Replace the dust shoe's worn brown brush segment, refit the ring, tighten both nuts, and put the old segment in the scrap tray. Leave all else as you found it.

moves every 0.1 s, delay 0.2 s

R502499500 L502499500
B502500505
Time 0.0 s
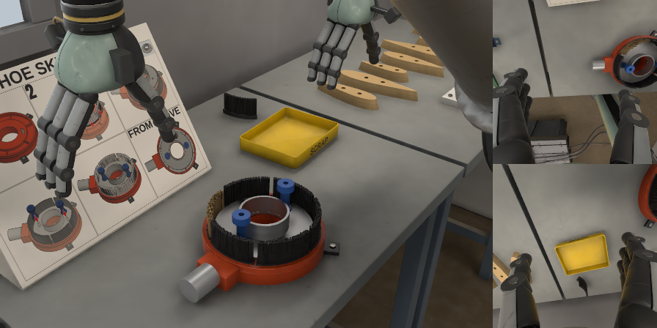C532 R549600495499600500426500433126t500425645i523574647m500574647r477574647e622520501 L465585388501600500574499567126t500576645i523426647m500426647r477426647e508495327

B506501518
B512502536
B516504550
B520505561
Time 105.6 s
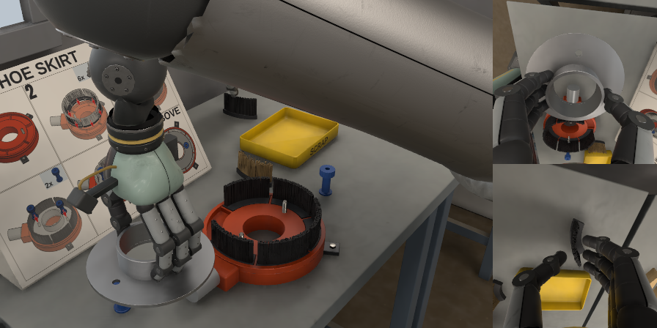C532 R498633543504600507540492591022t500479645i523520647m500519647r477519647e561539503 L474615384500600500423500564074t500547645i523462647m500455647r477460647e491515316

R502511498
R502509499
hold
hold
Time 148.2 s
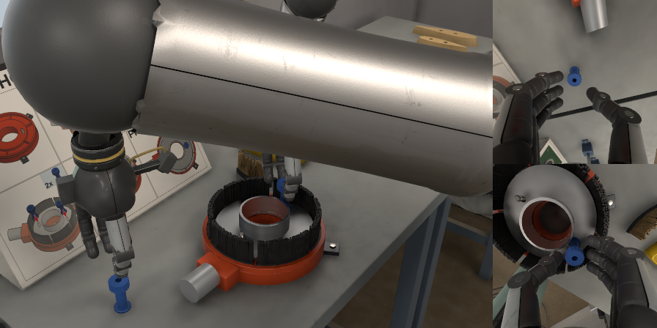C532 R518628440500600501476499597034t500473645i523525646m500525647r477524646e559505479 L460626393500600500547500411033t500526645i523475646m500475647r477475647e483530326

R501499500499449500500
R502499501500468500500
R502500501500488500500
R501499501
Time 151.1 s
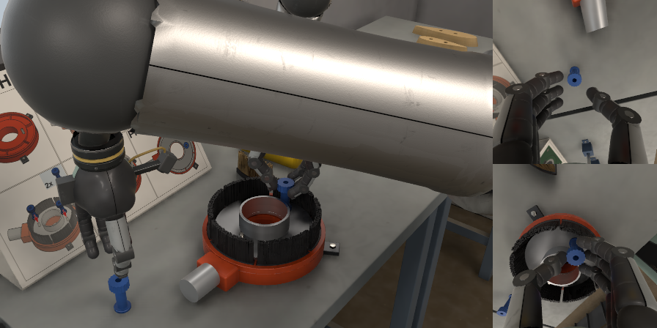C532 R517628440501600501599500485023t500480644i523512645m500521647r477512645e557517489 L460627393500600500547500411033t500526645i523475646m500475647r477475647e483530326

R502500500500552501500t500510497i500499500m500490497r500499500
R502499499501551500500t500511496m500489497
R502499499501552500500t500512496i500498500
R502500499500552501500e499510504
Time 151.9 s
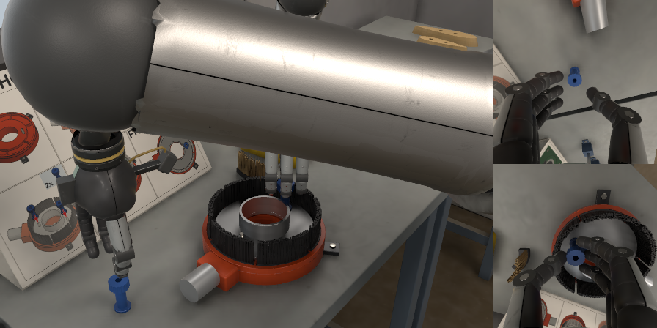C532 R518628440501600501485501401023t500480645i523512645m500521647r477512645e557526494 L460627393500600500546500411033t500526645i523475646m500475647r477475647e483530326

R501499498501553501500t500504499m500493498r500503501
R501499499500552501500t500507498m500492498r500501500e500507503
R501500499500552501500t500510496i500499499m500490497r500499499e500498499
R501499500500552500500r500498499
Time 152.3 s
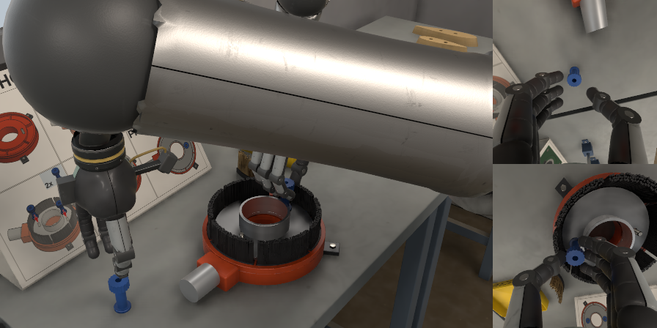C532 R518628440501600501419501441023t500479645i523514646m500520647r477514646e557528494 L461627393500600500547500411033t500526645i523475646m500475647r477475647e483530326

R501499499500540500500t500510497e499503501
R500500500500520500500t500512496i500498500m500489497r500498500
R500499500t500514495i500497499m500487496r500497499
Rm500488496
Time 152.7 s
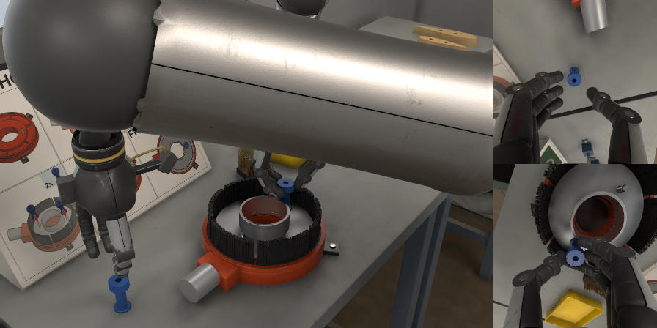C532 R518628440501600500400501502023t500480645i523513645m500520647r477513645e557528495 L460626393500600500547500411033t500526645i523475646m500475647r477475647e483530326

Rt500512496i500499500r500499500
R500499500500497501500t500506498m500494498
R500499500500492500500t500499500i500501501m500499500r500501501
R500499500500480500500i500502500m500501500r500502500
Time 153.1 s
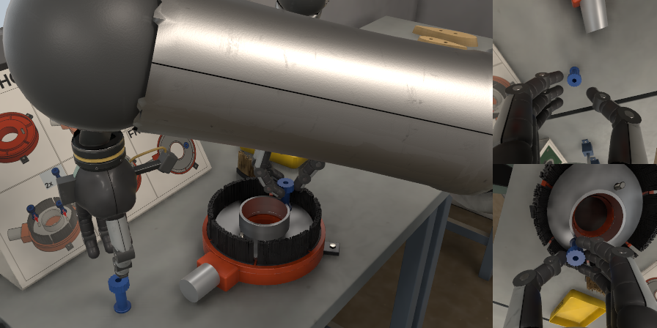C532 R518628440500600500400500502023t500480645i523511644m500521647r477511644e557528495 L461627393500600500547500411033t500526645i523475646m500475647r477475647e483530327

R500499500500465500500t500499500
R501499500500454500500i500502500m500501500r500502500e500491495
R501500501499449500500t500500499i500502500m500502500r500502500
R501500501499445500500t500496500i500506501m500505500r500506501e501489494
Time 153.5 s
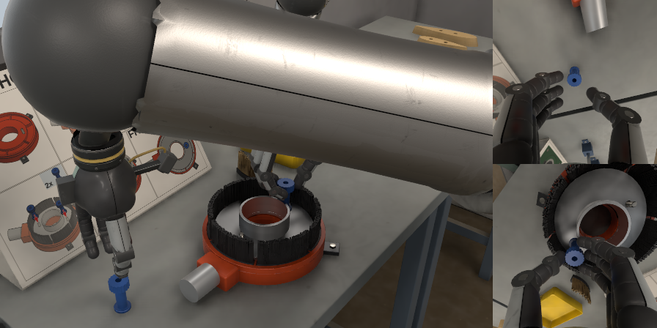C532 R518628440501600501410501457026t500477645i523512644m500521647r477513644e557526494 L460627393500600500547500411033t500526645i523475646m500475647r477475647e483530326

R501499501499446500500t500494499i500510501r500510501
R501499500500445500500t500494500i500510502m500502500r500509502
R502500500500445499500t500497500r500507501e499489491
R502499500499445499500t500500501i500504501r500504501
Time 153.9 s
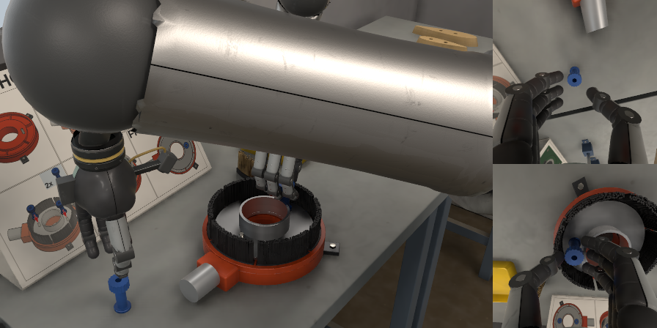C532 R518628440500600500460500408034t500474645i523519645m500526647r477519645e557522492 L460627393500600500547500411033t500526645i523475646m500475647r477475647e483530326

R502499500499446500500t500501500e501488492
R502499501499446500500m500500499
R501499500499445500500t500501500r500501500
R501500500499445500500e500489490
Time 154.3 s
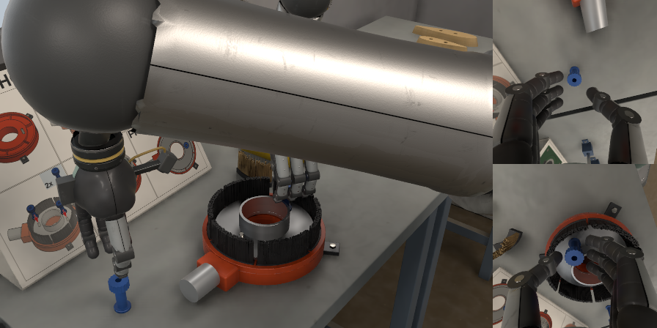C532 R518628440501600501549500413035t500473645i523524647m500525647r477524646e558516488 L460627393500600500547500411033t500526645i523475646m500475647r477475647e483530326

R502500501500445500500
R502499500500446500500
R501499500499445499500
R501499501499445499500e501489489
